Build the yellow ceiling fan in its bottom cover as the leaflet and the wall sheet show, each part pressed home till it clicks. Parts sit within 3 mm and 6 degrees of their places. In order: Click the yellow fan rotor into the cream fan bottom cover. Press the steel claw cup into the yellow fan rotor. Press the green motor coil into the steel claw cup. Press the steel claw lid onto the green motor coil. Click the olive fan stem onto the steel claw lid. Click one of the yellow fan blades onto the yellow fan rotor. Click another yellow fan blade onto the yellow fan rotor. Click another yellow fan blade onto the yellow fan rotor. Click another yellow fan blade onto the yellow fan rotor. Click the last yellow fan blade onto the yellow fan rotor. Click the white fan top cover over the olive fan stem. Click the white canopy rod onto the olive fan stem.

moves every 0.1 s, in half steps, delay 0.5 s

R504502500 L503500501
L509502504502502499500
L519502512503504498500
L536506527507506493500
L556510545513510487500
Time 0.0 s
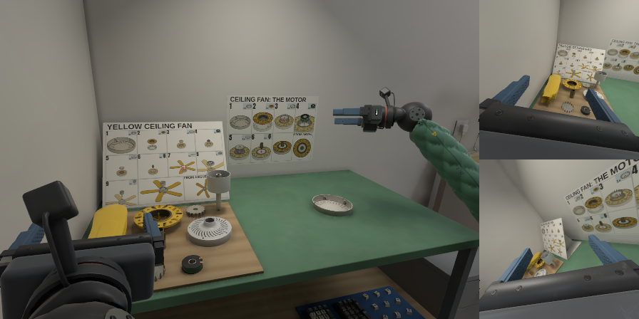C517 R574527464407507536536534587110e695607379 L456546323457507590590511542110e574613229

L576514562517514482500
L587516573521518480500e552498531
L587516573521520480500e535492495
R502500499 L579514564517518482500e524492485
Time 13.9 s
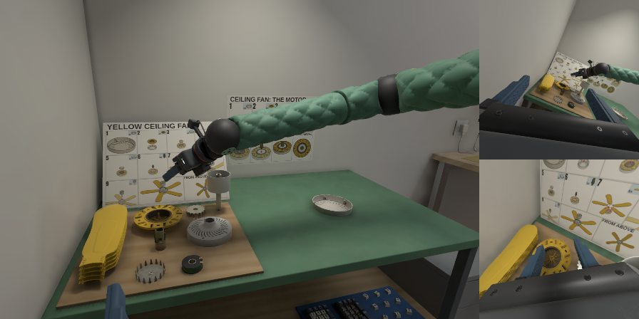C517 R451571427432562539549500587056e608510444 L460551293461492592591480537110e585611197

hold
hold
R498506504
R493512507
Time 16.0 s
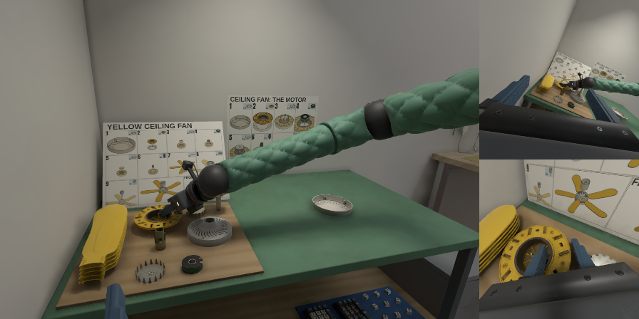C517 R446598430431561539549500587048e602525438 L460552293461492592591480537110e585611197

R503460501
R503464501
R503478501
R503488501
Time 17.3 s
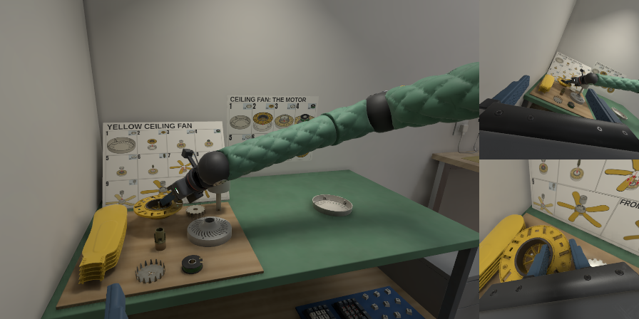C517 R446589430431561539549500587039e603520440 L460551293461492592591480537110e585611197

R565410495498512501500e532460513
R583420494498514501500e543464513
R600440490500516500500
R609458489500520500500
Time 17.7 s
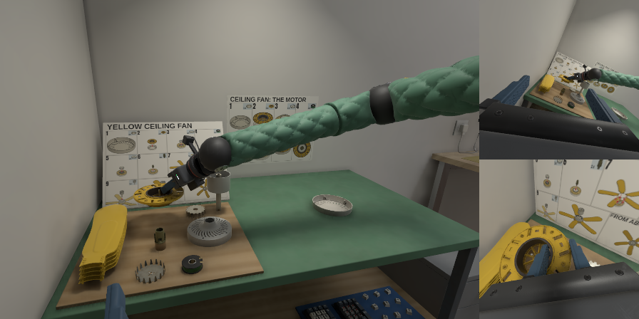C517 R447579430431561539550500587039e604515442 L460551293461492592591480537110e585611197

R616476490500522500500
R618488489500522500500
R620496489500522500500
R621500491500522500500
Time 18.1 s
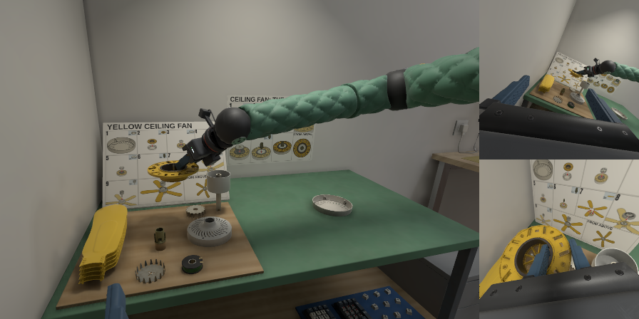C517 R462559428435561545557501582039e615505446 L460551293461492592591480537110e586611197

R623504497500522500500
R622504500500524500500e563494496
R621502505500526500500
R621502510500526500500
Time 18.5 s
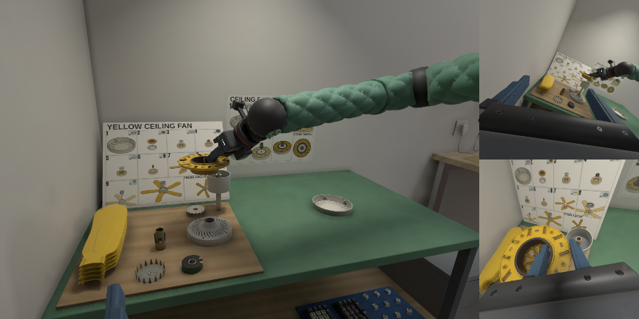C517 R485554426442561554569500573039e631503447 L460551293461492592591480537110e585611197

R622504519500528500500
R623504525500530500500
R620504534500530500500
R618504542500532500500
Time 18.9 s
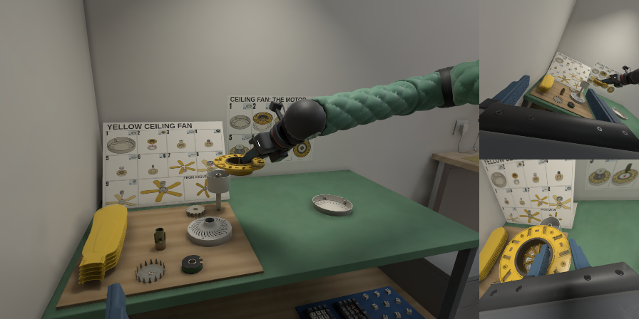C517 R510554425451561563579501561039e648502446 L460551293461492592591480537110e585611197

R612514548499532498500e563488480
R606528550500532500500e554488481
R594554546500528500500
R580576538500524500500
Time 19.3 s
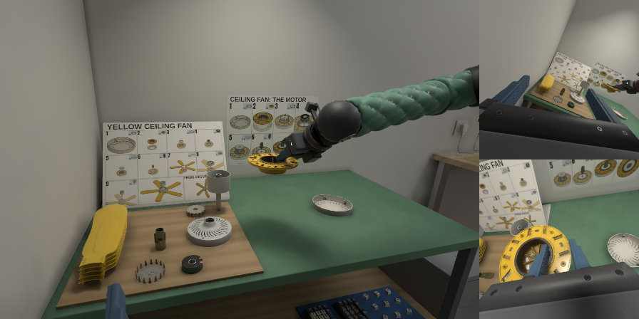C517 R535554429465561571590501544039e666501442 L460551293461492592591480537110e585611197

R560598529500518500500
R542604519500512500500
R524600509
R515588505498502501500
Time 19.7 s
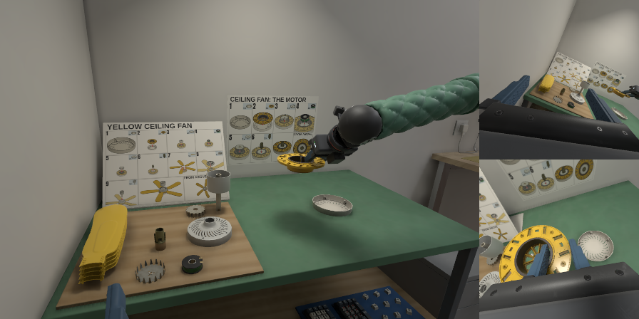C517 R557557439481561577597501523039e683498437 L460551293461492592591480537110e585611197

R508564502498502501500
R504538500e475512509
R502518499
hold
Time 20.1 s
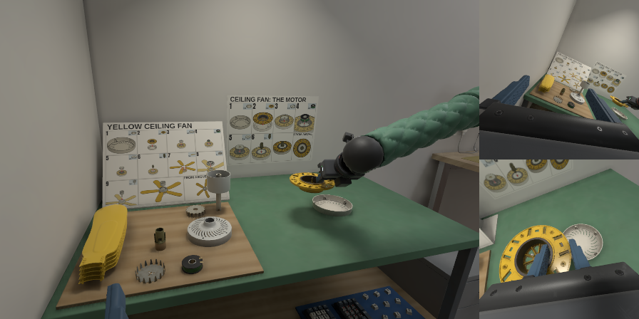C517 R568577444491561579599500512039e688502434 L460552293461492592591480537110e585611197

hold
hold
R514502508
R525504518
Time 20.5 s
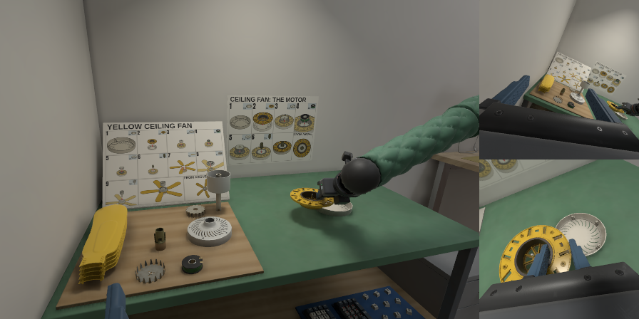C517 R569589445491561578599500511039e686506435 L460551293461492592591480537110e585611197

R546506533
R564506547
R581508558
R583510559
R568512550
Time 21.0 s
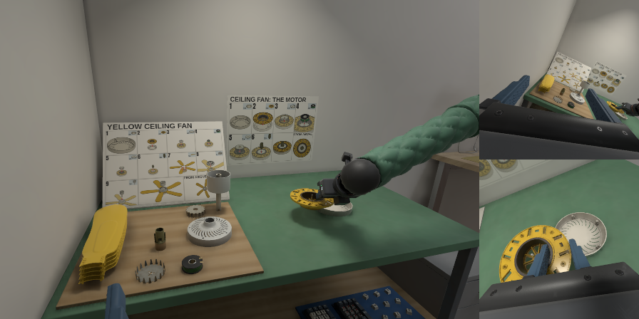C517 R569589445491561578599500511039e686506434 L460552293461492592591480537110e585611197

R547512534
R526514519
R510516505
R503516501
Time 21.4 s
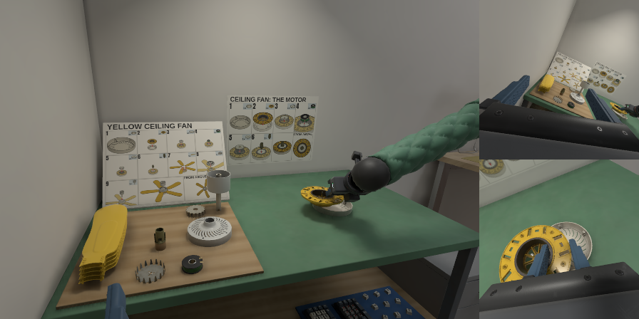C517 R579590452491561578599500511039e698500429 L460551293461492592591480537110e585611197

R503516501
R503518501
R502520499
R502514499
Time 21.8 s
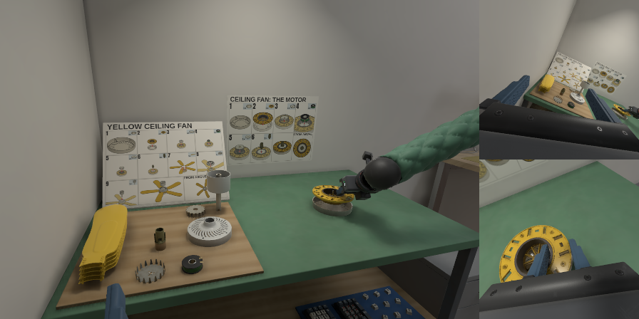C517 R591593462491561578599501511039e706496425 L460551293461492592591480537110e585611197

hold
hold
hold
hold
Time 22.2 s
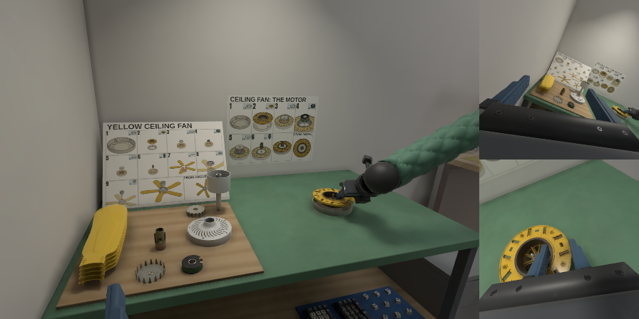C517 R592595462491561578599500511039e705498425 L460552293461492592591480537110e585611197

hold
R502504499
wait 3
R503506501
R503512501
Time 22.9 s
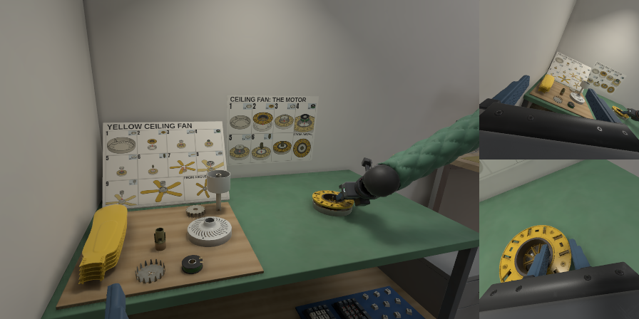C517 R592598462491561578599500511039e704498426 L460552293461492592591480537110e585611197

R503518501
R503520501
R503524501
R503528501
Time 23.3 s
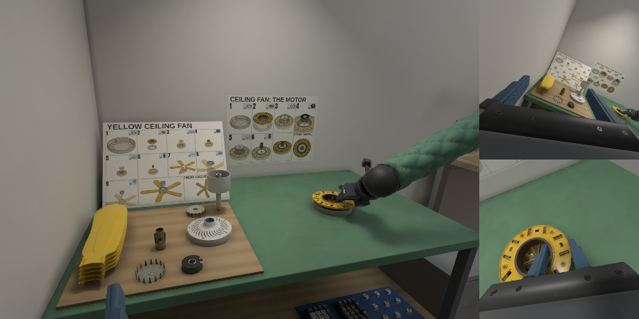C517 R592598462491561578599500511039e704498426 L460551293461492592591480537110e585611197

hold
hold
hold
R503522501
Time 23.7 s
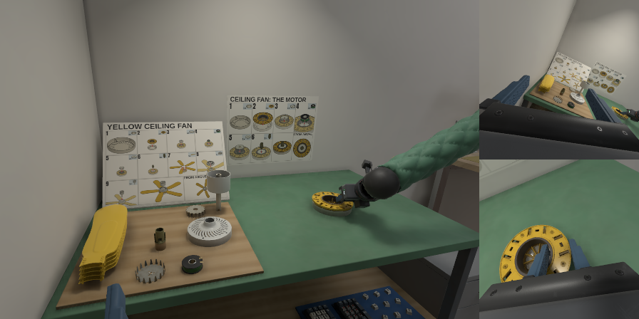C517 R592599462491561578599502511039e704499426 L460551292461492592591480537110e585611197

R503514501
R503508501
R503502501499500498517
hold
hold
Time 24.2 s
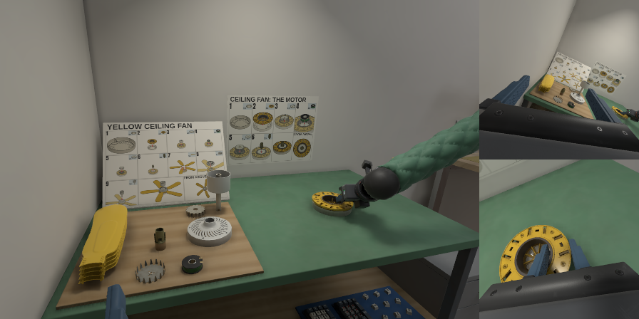C517 R592599462491561579599501511039e703499426 L460552293461492592591480537110e585611197

hold
R503498501
R503488501
R501476502
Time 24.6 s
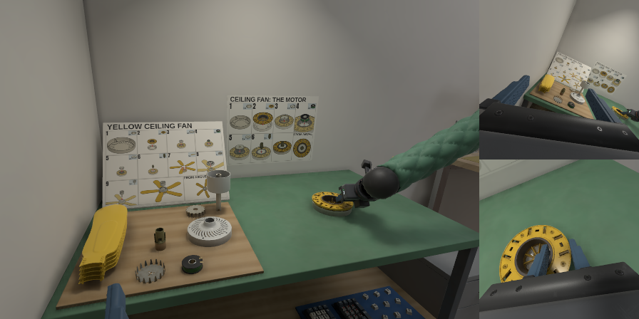C517 R592599462491562578599501511047e704499426 L460552293461492592591480537110e585611197

R499460498
R494452494
R484454486500498500500
R469464477500496500500 L503500501
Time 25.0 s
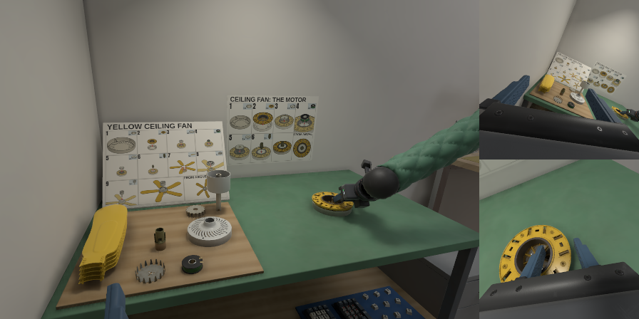C517 R592599462491562578599500511056e704499426 L460551293461492592591480537110e585611197

R445472464500492500500e463512523
R424476448500486500520e447516533
R409480441498482501500e435524535
R406486436497480499500e427526538
